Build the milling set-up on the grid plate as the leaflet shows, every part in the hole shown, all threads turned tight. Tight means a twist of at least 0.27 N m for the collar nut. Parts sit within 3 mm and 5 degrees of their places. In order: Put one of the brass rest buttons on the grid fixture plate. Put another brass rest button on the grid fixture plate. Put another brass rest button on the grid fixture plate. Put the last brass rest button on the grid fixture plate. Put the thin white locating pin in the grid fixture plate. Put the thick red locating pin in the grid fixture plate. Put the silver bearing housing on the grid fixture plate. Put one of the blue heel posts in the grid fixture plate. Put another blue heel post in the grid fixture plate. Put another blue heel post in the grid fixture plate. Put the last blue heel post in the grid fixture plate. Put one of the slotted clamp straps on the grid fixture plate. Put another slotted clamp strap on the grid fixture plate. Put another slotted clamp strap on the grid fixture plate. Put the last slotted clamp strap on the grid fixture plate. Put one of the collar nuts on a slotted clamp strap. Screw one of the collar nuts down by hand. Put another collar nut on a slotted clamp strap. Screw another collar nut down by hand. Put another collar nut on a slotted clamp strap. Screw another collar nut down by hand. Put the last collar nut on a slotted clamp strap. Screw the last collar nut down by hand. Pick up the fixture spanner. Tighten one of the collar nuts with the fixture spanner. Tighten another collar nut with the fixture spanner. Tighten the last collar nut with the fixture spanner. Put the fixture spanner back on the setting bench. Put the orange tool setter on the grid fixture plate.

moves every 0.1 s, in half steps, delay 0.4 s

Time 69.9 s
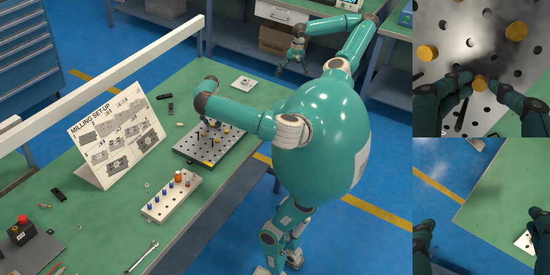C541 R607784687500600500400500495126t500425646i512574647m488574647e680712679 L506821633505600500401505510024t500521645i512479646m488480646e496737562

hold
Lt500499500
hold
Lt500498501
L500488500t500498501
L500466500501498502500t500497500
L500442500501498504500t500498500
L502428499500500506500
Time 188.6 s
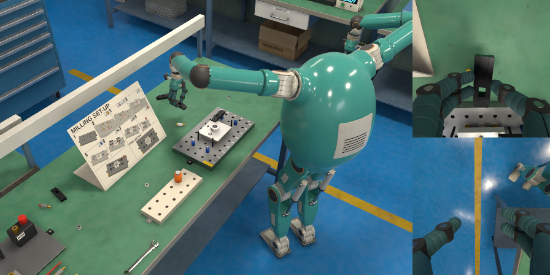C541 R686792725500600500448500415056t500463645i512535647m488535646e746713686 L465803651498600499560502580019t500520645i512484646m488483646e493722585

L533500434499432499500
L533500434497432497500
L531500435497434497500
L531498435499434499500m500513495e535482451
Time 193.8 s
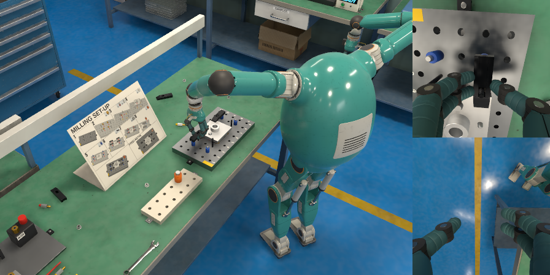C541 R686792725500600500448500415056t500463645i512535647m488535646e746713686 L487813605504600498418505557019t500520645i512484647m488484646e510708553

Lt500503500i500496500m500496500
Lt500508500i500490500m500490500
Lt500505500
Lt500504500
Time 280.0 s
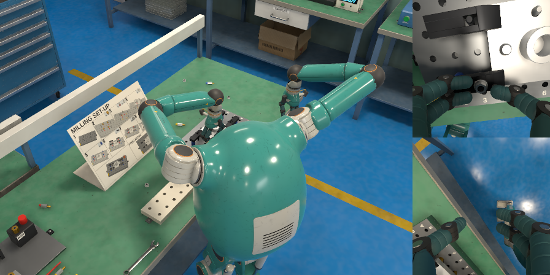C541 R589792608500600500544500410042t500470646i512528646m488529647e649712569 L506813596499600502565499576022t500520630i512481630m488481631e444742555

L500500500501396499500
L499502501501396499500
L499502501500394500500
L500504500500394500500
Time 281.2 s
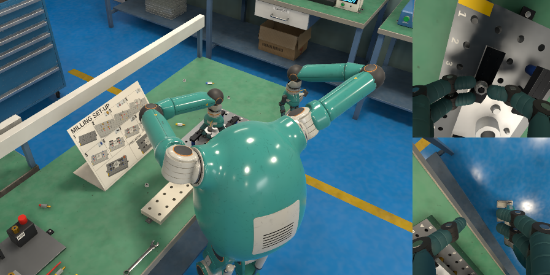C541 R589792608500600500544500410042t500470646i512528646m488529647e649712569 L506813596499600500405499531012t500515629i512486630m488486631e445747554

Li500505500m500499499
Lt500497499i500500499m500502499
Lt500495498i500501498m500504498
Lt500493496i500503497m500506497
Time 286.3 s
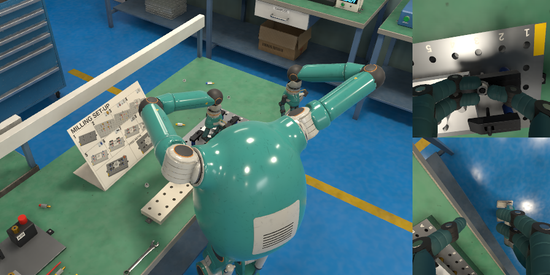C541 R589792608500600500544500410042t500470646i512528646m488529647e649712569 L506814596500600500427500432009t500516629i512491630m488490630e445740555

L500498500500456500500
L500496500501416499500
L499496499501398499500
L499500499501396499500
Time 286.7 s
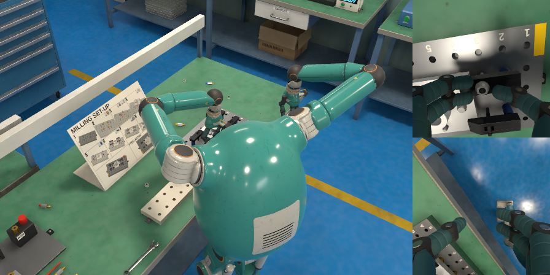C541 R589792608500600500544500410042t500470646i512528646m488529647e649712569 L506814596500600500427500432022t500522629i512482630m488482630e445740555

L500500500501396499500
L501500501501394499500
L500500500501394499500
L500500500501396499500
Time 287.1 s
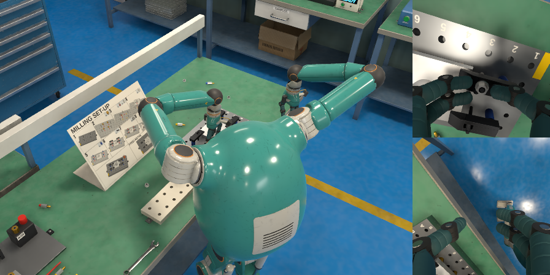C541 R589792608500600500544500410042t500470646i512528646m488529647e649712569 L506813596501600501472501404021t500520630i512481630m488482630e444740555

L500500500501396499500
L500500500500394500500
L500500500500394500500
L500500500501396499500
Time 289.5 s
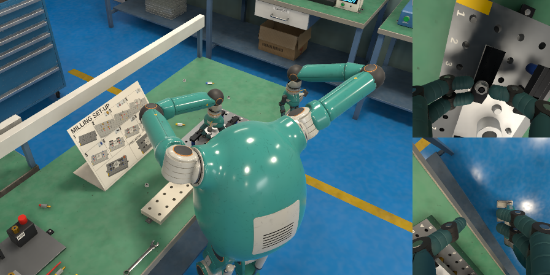C541 R589792608500600500544500410042t500470646i512528646m488529647e649712569 L506814596499600500405499531016t500517630i512484630m488484631e445747555

Lt500499499i500501499m500500499
Lt500496498i500501498m500501498
Lt500494497i500503497m500503497
Lt500493497i500505498m500505498
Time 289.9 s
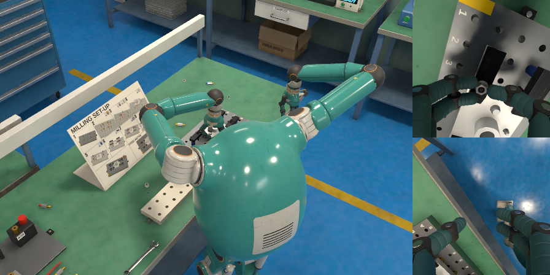C541 R589792608500600500544500410042t500470646i512528646m488529647e649712569 L506814596499600500404499529011t500517630i512488631m488490631e445747555

hold
L500500500i500506497m500506497
hold
hold
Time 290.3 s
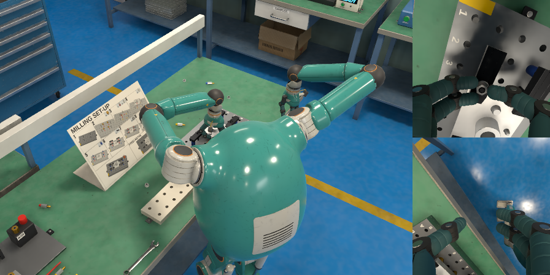C541 R589792608500600500544500410042t500470646i512528646m488529647e649712569 L506814596499600500404499530009t500516629i512488631m488490631e445747555

L500500500500544500500
L500500500499588501500
L500500500499604501500
L500500500499604501500
L500500500499604501500
L500500500499606501500
L500500500497606500500
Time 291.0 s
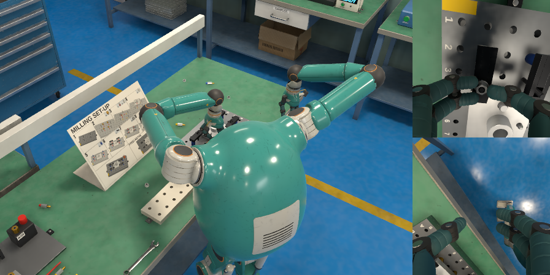C541 R589792608500600500544500410042t500470646i512528646m488529647e649712569 L506814596498600500419498559009t500516629i512488631m488490631e445746555

L499500501497604500500
L499500501499604501500
L499500501499606501500
L499500501499606501500
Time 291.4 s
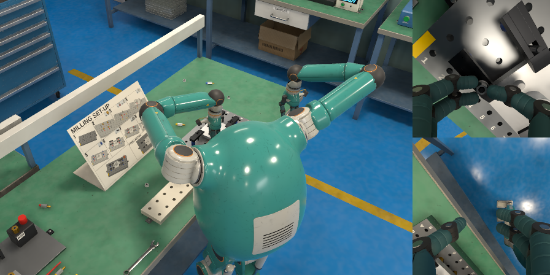C541 R589792608500600500544500410042t500470646i512528646m488529647e649712569 L506814596498600501487498599009t500516629i512488631m488490631e445744555

L499500501500604500500
L499500501500604500500
L499500501499606501500
L500500503499606501500
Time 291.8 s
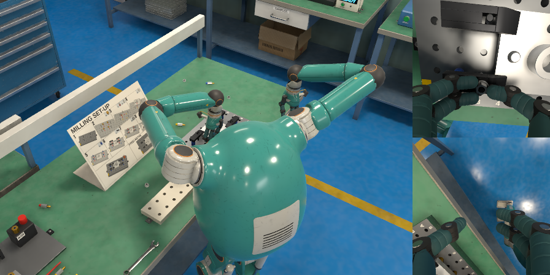C541 R589792608500600500544500410042t500470646i512528646m488529647e649712569 L506814596498600502562500578009t500515629i512488631m488490631e445743555

L500500503499604501500
L500500503499604501500
L500500503499606501500
L500500503499606501500
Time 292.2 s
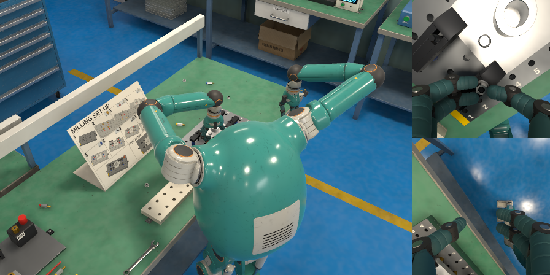C541 R589792608500600500544500410042t500470646i512528646m488529647e649712569 L506814596499600503600500509009t500515629i512488631m488490631e444741555

L500500503499604501500
L501500501500604500500
L503500503500606500500
L503500503499606501500
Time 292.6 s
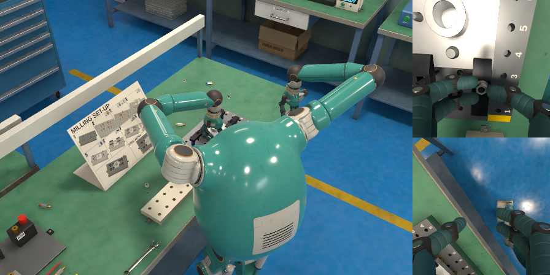C541 R589792608500600500544500410042t500470646i512528646m488529647e649712569 L506814596500600502576501435009t500516629i512488631m488490631e444741555

L501500501499604501500
L501500501499604501500
L501500501499598501500
L501500501499562501500
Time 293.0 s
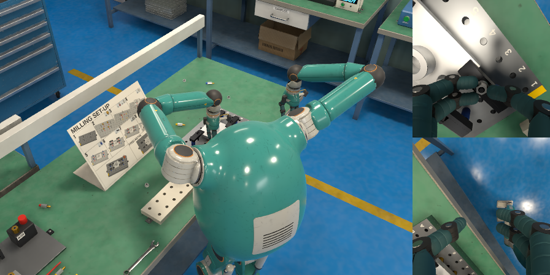C541 R589792608500600500544500410042t500470646i512528646m488529647e649712569 L506814596501600501506501400009t500516629i512488631m488490631e444740555

hold
hold
hold
Lt500497498i500503498m500503498
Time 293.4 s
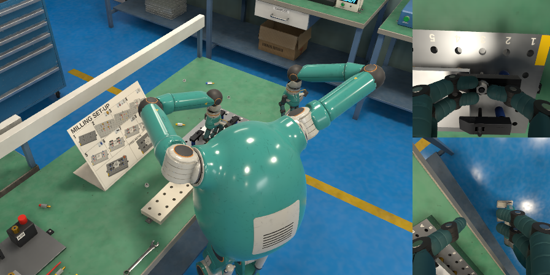C541 R589792608500600500544500410042t500470646i512528646m488529647e649712569 L506814596500600500434500425009t500516629i512488631m488490631e445740555

Lt500500499i500501500m500501500
Lt500502500i500498500m500498500
Lt500503500i500497500m500497500
Lt500504500i500495500m500495500
Li500494500m500492500
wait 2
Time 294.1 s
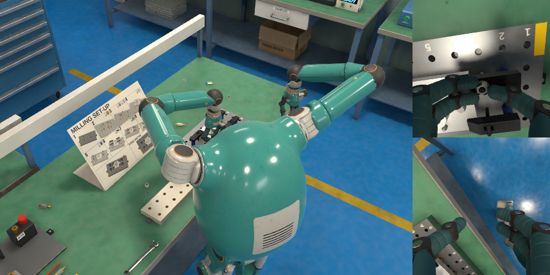C541 R589792608500600500544500410042t500470646i512528646m488529647e649712569 L506814596500600500427500431010t500517629i512488631m488490631e445740555

Li500499500
Lt500499500
L500496500501478499500
L501490499501438499500
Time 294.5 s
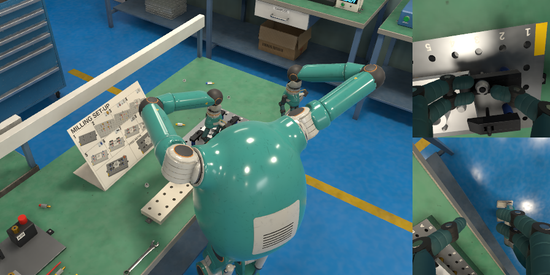C541 R589792608500600500544500410042t500470646i512528646m488529647e649712569 L506814596500600500427500431020t500520629i512482631m488483631e445740555

L501490499501410499500
L500496500501402499500
L500500500501402499500
L500500500501400499500
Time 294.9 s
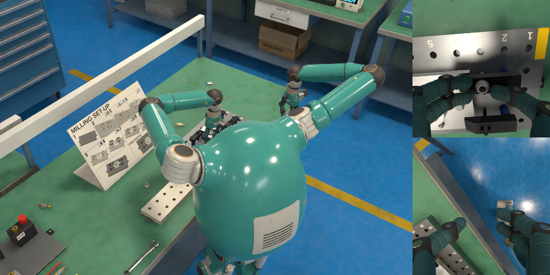C541 R589792608500600500544500410042t500470646i512528646m488529647e649712569 L506813596500600501437501422021t500520629i512481631m488481631e445740555

L500500500501400499500
L500500500501402499500
L500500500501400499500
L500500500501400499500
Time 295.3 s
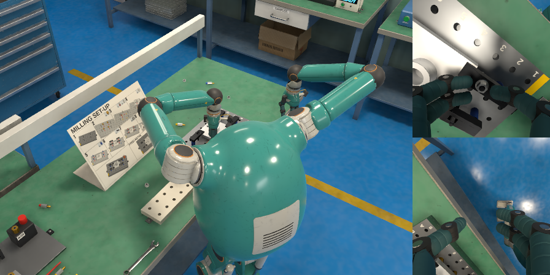C541 R589792608500600500544500410042t500470646i512528646m488529647e649712569 L506812596501600502507501400021t500519629i512481631m488481631e444739555

L500500497499402499500
L501500499499402499500
L500500500501400499500e503494500
L500500500503400500500
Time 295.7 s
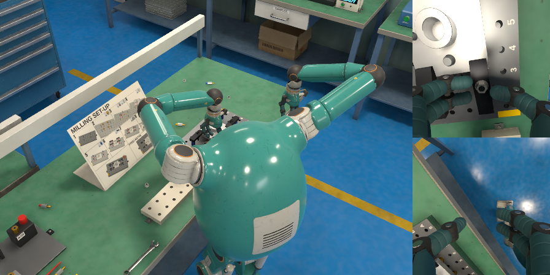C541 R589792608500600500544500410042t500470646i512528646m488529647e649712569 L506812596500600503574501433021t500519629i512481631m488481631e444740555

L500500500503402500500
L500502500501400499500
L500500500501400499500
L500500500501402499500
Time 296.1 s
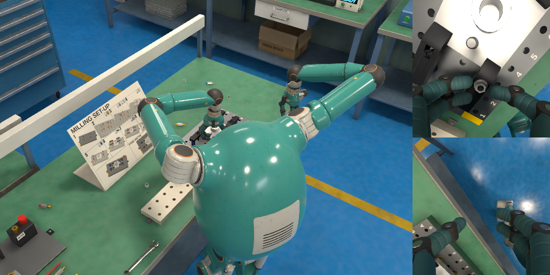C541 R589792608500600500544500410042t500470646i512528646m488529647e649712569 L506812596500600503600500503021t500519629i512481631m488481631e444740555

L500500500501402499500
L500502500500400500500
L500502500500400500500
L500502500501400499500
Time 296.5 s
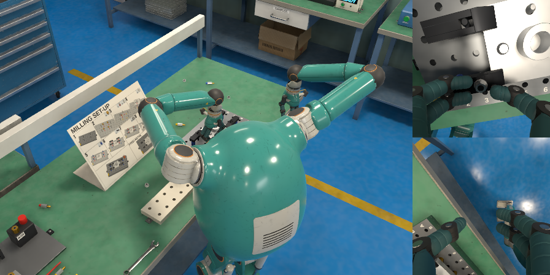C541 R589792608500600500544500410042t500470646i512528646m488529647e649712569 L506812596499600503571499571021t500519629i512481631m488481631e445740555

L501502501501424499500t500495500i500505500m500505500
L500502500501464499500
L500500500i500505500m500505500
L500500500500500500500t500497500i500505500m500505500
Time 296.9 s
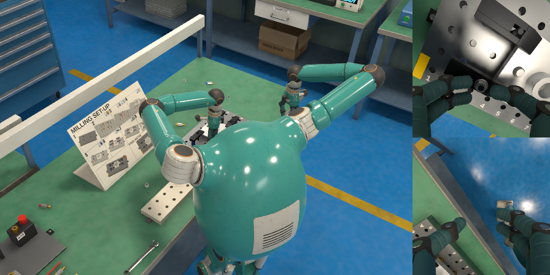C541 R589792608500600500544500410042t500470646i512528646m488529647e649712569 L506813596498600501502499600021t500519629i512481631m488481631e445741555

Li500505500m500505500
Lt500497500i500505500m500505500
Lt500497500i500505500m500505500
Lt500501500i500505500m500505500
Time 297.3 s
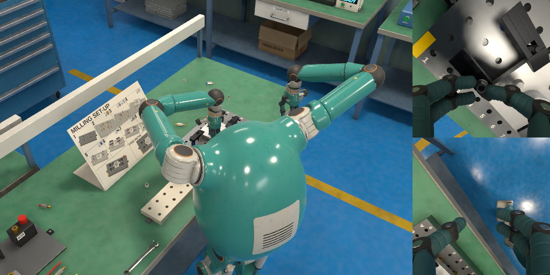C541 R589792608500600500544500410042t500470646i512528646m488529647e649712569 L506813596498600501477498597011t500515629i512486631m488486631e445742555

L500500500t500500499i500501499m500501499
Lt500498498i500502498m500501498
Lt500496498i500502498m500501498
Lt500497499
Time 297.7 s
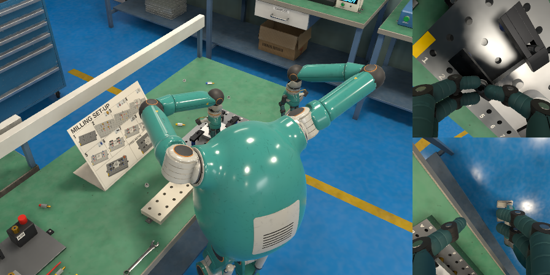C541 R589792608500600500544500410042t500470646i512528646m488529647e649712569 L506813596498600501477498597004t500513630i512491631m488492631e445742555

Lm500501500
Li500503498
Lt500497499
Li500504498m500502499
hold
L500502500500510500500
L500502500500528500500
L500504500499546501500
L500504500499560501500t500496498i500505497m500503498
L501504499499572501500t500495498i500506497
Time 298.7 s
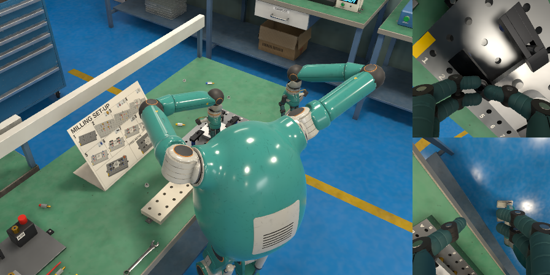C541 R589792608500600500544500410042t500470646i512528646m488529647e649712569 L506813596498600501478498598002t500512629i512492631m488494630e445742555

L501504499499582501500
L500504500499588501500
L500504500499590501500m500504498
L500504500499586501500
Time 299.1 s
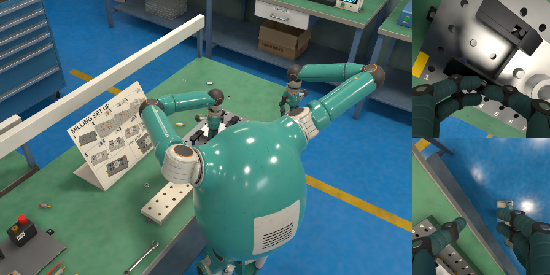C541 R589792608500600500544500410042t500470646i512528646m488529647e649712569 L506813596498600502516499599002t500512629i512492631m488494629e445741555

L500504500500578500500
L500504500500568500500
L500504500499556501500
L500504500499550501500
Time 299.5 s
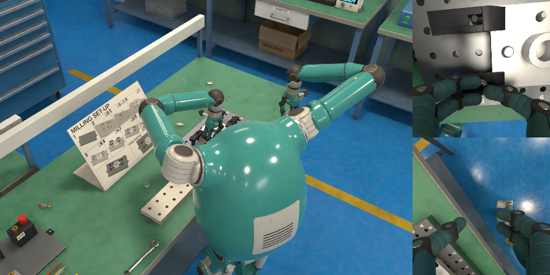C541 R589792608500600500544500410042t500470646i512528646m488529647e649712569 L506813596498600502573500568002t500512629i512491631m488494629e445741555

L500504500499548501500
L500504500500546500500
L500504500500546500500
L499504501499548501500
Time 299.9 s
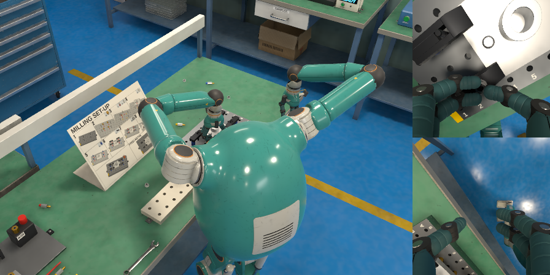C541 R589792608500600500544500410042t500470646i512528646m488529647e649712569 L506813596499600503596500526002t500512629i512491631m488494629e444740555

L499504501499548501500
L499504501499548501500
L499504501499548501500
L499504501500546500500
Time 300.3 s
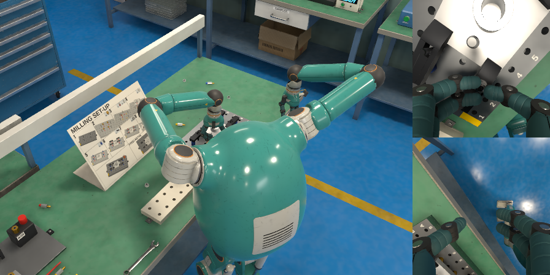C541 R589792608500600500544500410042t500470646i512528646m488529647e649712569 L506813596500600503600500491002t500512629i512491631m488494629e444740555

L499504501500546500500
L499504501499548501500
L499504501499548501500
L499504501500548500500t500496499i500507496
